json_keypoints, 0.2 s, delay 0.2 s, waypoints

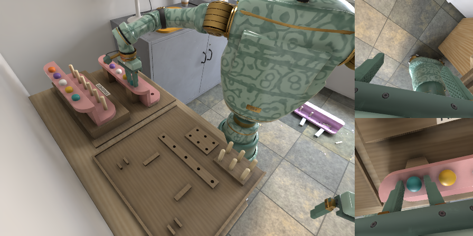R 249 -533 126, 0 0 -100, -36 -93 0, 38. L 498 278 111, 0 0 -100, 0 -100 0, 110. Base. Camera 797 -83 638, -63 -25 -74, -42 91 5
{"right": {"points": [249.0, -533.6, 245.6, 259.7, -506.0, 125.7, 238.7, -560.4, 125.5]}, "left": {"points": [498.0, 277.8, 231.3, 498.0, 212.8, 111.3, 497.9, 342.8, 111.3]}, "base": [0.0, 0.0, 0.000]}

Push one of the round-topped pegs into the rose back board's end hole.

{"right": {"points": [248.9, -533.1, 265.6, 259.2, -507.4, 145.6, 239.2, -559.0, 145.6]}, "left": {"points": [497.3, 277.9, 231.8, 497.2, 212.8, 111.8, 497.2, 342.8, 111.8]}, "base": [0.0, 0.0, -0.001]}
